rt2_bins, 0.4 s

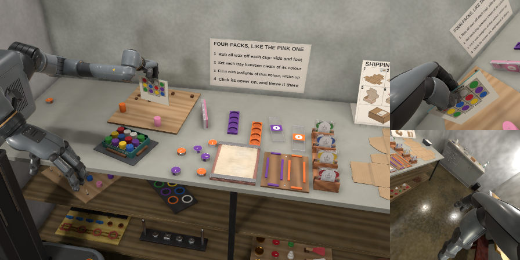R 494 -340 1317, 0 0 -100, 100 0 0, 96, tips 17 -13 122, 29 106 123, 6 107 125, -18 107 121. L 410 623 1037, -1 22 -98, -28 -94 -21, 0, tips 17 -39 123, 24 -53 124, 6 -52 124, -14 -43 56. Base. Camera 935 -901 1883, -17 79 -58, 98 19 -3

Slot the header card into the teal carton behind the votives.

0 128 128 128 128 128 128 0 128 128 128 128 128 128 128 128 128 128 128 128 106 59 122 124 134 117 255 128 128 128 128 128 128 128 128 128 128 128 128 128 128 128
